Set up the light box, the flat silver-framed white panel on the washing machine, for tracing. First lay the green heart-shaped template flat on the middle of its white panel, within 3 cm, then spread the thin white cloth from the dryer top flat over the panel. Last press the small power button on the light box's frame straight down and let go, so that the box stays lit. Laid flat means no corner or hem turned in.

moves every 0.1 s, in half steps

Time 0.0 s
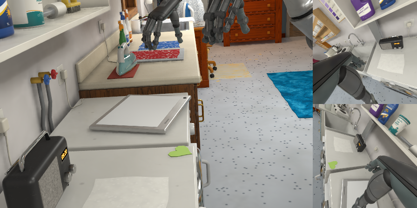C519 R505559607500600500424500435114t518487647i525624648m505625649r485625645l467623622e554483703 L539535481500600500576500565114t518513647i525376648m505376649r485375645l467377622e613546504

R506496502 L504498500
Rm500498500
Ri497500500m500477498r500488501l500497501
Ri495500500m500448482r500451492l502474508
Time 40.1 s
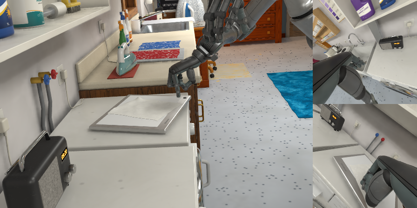C519 R513616628479598496404479483000t525552596i521554647m507552588r488548579l474546571e597564708 L539535481500600500576500565114t518513647i525376648m505376649r485375645l467377622e613546503

hold
R504498502
Ri500502501
hold
R501500503
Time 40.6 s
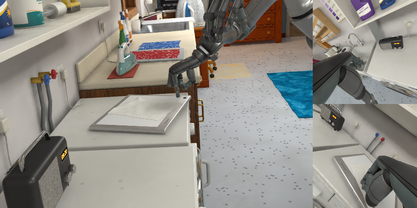C519 R513617629480598496404479483000t525552596i521556648m507552588r488548579l474546571e597564708 L539535481500600500576500565114t518513647i525376648m505376649r485375645l467377622e613546504

hold
hold
R504498502
hold
hold
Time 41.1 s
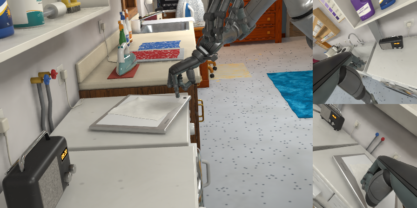C519 R513617629480598496404479483000t525552595i521557648m507552588r488548579l474546571e597564708 L539535481500600500576500565114t518513647i525376648m505376649r485375645l467377622e613546504

R491496518500496500500
R473496541500492500500
R451496573500486500500
R434498594500482500500
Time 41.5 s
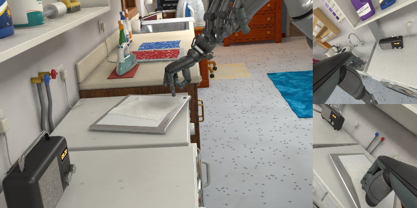C519 R508617636480598495405480478000t525552595i521557648m507552588r488548579l474546571e594555713 L539535481500600500576500565114t518513647i525376648m505376649r485375645l467377622e613546504

R423496609500478500500
R422496613499478502500
R425496610499478502500
R430498603499480502500
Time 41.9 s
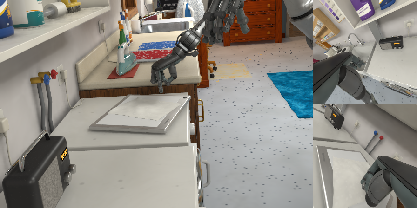C519 R497617652481598493408480467000t525552595i521557648m507552588r488548579l474546571e586533720 L539535481500600500576500565114t518513647i525376648m505376649r485375645l467377622e613546503

R441498586499484502500
R457498564499488502500
R471498544499492502500
R480498533499494502500
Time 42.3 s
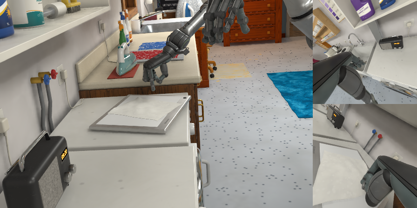C519 R487618665482598491411479459000t525552595i521557648m507552588r488548579l474546571e583527721 L539535481500600500576500565114t518513647i525376648m505376649r485375645l467377622e613546503

R484498528502494501500
R485498526502494501500
R485498526502494501500
R485500526500494500500
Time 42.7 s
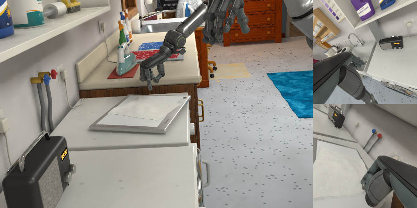C519 R484618669482598491413480456000t525552595i521557648m507552588r488548579l474546571e581527720 L539535481500600500576500565114t518513647i525376648m505376649r485375645l467377622e613546503

R485500526500494500500
R485500526500494500500
R485500526499494502500
R484500528499494502500
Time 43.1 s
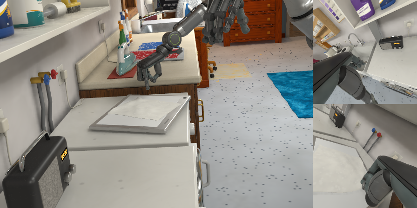C519 R481619674482598490414480453000t525552595i521557648m507552588r488548579l474546571e580528719 L539535481500600500576500565114t518513647i525376648m505376649r485375645l467377622e613546503

R482500527499494502500
R482500527500494500500
R482502527500492500500
R482502527
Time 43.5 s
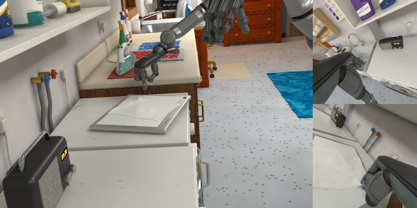C519 R477619679483598489416480450000t525552595i521557648m507552588r488548579l474546571e579530718 L539535481500600500576500565114t518513647i525376648m505376649r485375645l467377622e613546503

R482502529499492502500
R474504543501490503500
R461506560501486503500
R454508570502484501500
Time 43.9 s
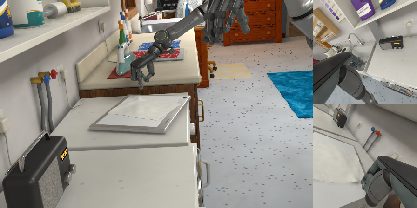C519 R472621686483598488419479445000t525552595i521557648m507552588r488548579l474546571e576533715 L539535481500600500576500565114t518513647i525376648m505376649r485375645l467377622e613546503

R456508566500486500500
R465506553500488500500
R481504531
R494498515
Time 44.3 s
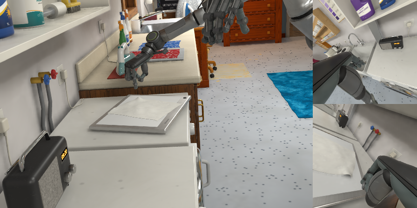C519 R466622694484598487423479440000t525552595i521557648m507552588r488548579l474546571e569540708 L539535481500600500576500565114t518513647i525376648m505376649r485375645l467377622e613546503

hold
hold
hold
hold
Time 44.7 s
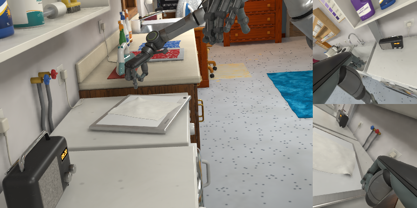C519 R466622695484598487423479440000t525552595i521557648m507552588r488548579l474546571e568540708 L539535481500600500576500565114t518513647i525376648m505376649r485375645l467377622e613546503

hold
R503496499
R503494497
R503494497
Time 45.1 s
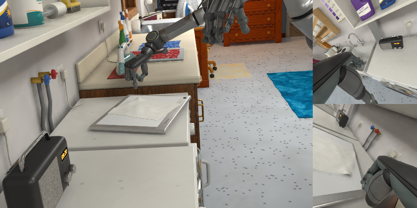C519 R466622695484598487423479440000t525552595i521557648m507552588r488548579l474546571e568540708 L539535481500600500576500565114t518513647i525376648m505376649r485375645l467377622e613546503

hold
hold
R502500475503500497500
R500504448505500493500
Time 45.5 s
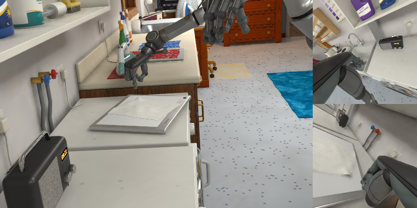C519 R466622694484598488423480440000t525552595i521557648m507552588r488548579l474546571e568540708 L539535481500600500576500565114t518513647i525376648m505376649r485375645l467377622e613546503

R498508419508500490500
R498512409509500489500
R499516422508500490500
R500520446507500494500
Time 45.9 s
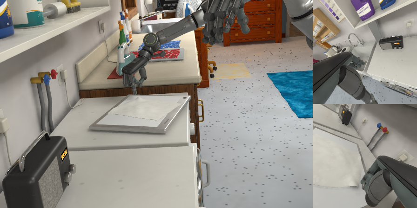C519 R465625680491599492422488439000t525552595i521557648m507552588r488548579l474546571e567542706 L539535481500600500576500565114t518513647i525376648m505376649r485375645l467377622e613546503

R502526475
R504528491
R501530498
R497526501
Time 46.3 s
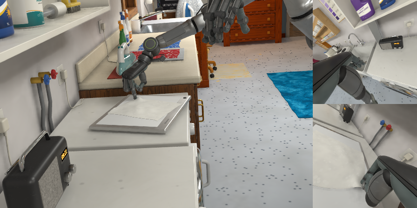C519 R465630678492599494422489439000t525552595i521557648m507552588r488548579l474546571e566547703 L539535481500600500576500565114t518513647i525376648m505376649r485375645l467377622e613546503

R488516504
R481508505
R470508505
R461508501i499504501
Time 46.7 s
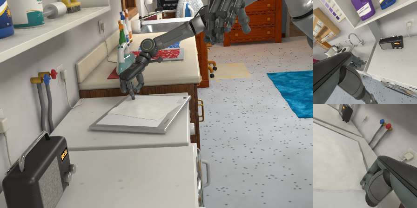C519 R461631678491599493422489439000t525552595i522552646m507552588r488548579l474546571e563549698 L540535480500600500576500565114t518513647i525376648m505376649r485375645l467377622e613546503

R456506497
R457502495i498509503
R470486494
R487468499500498500500i498511504
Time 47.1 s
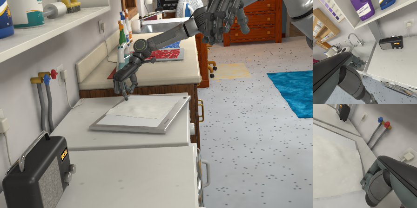C519 R454631678492599493422489439000t525552595i521557648m507552588r488548579l474546571e555550690 L539535481500600500576500565114t518513647i525376648m505376649r485375645l467377622e613546504

R514448514498494504500i498508503
R536434528495490507500i500499500
R550438536492486510500
R550448536492486510500i501496499
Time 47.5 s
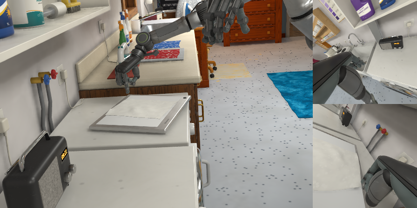C519 R458623681490599491425486435000t525552595i520559649m507552588r488548579l474546571e560544699 L539535481500600500576500565114t518513647i525376648m505376649r485375645l467377622e613546503

R535466525
Ri500499500
hold
hold
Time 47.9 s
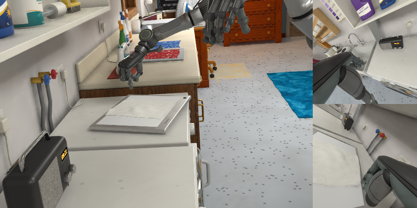C519 R461619684487599488428483433000t525552595i520557648m507552588r488548579l474546571e563540703 L539535481500600500576500565114t518513647i525376648m505376649r485375645l467377622e613546503

R504496500
hold
R513496499500496500500
R526496493497488501500
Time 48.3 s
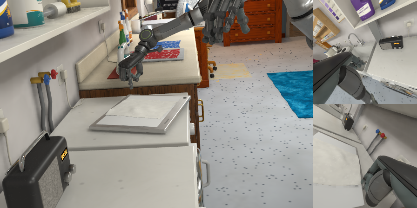C519 R462619684488599488429483432000t525552595i520557648m507552588r488548579l474546571e563540704 L539535481500600500576500565114t518513647i525376648m505376649r485375645l467377622e613546503

R545496486497478501500
R564494481497468503500
R579494476497460503500
R588494475495456502500
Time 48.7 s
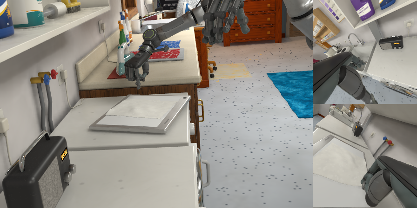C519 R472619681488598485442481421000t525552595i520557648m507552588r488548579l474546571e567538707 L539535481500600500576500565114t518513647i525376648m505376649r485375645l467377622e613546503

R592496475495454502500
R594498476495454502500
R593500478493454501500
R594500480488454502500
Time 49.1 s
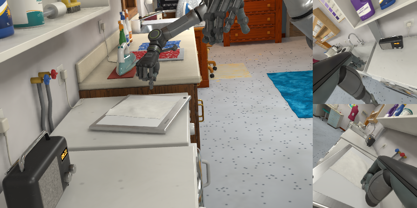C519 R487619677492598480465478409000t525552595i520557648m507552588r488548579l474546571e572536712 L539535481500600500576500565114t518513647i525376648m505376649r485375645l467377622e613546503

R597502485485454500500
R600504489483456500500
R599506491481456499500
R600508493480456501500
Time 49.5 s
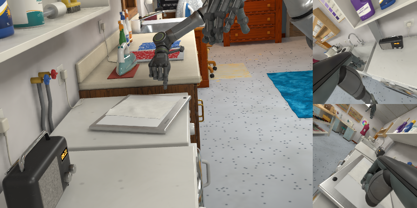C519 R503620674497595469488469406000t525552595i520557648m507552588r488548579l474546571e576537714 L539535481500600500576500565114t518513647i525376648m505376649r485375645l467377622e613546503

R597508494480456501500
R595508495483458500500
R584506495485464500500
R568506497487470499500
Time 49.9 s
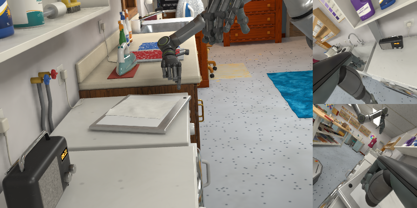C519 R516622673503592461508461408000t525552595i520557648m507552588r488548579l474546571e579540714 L539535481500600500576500565114t518513647i525376648m505376649r485375645l467377622e613546503

R548502498492478499500
hold
hold
hold
